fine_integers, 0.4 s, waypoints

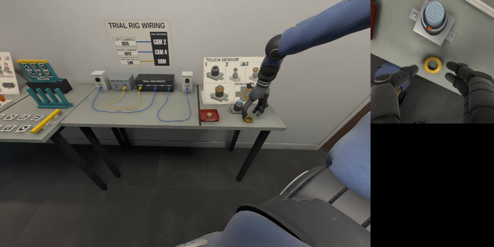R 532 -652 53, 0 1 -100, -4 -100 -1, 65, tips 0 -44 177, 15 43 178, -15 43 178. Base. Camera 129 -44 549, 67 -31 -68, -43 -90 0
53175,-65166,5256,-31334,683,-15,6500,0,-4446,17666,1517,4286,17840,-1517,4321,17831,0,0,0

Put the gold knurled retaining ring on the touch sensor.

53303,-65123,2598,-31332,688,-17,5478,0,-3764,17548,1517,3635,17720,-1517,3717,17711,12,-5,-1
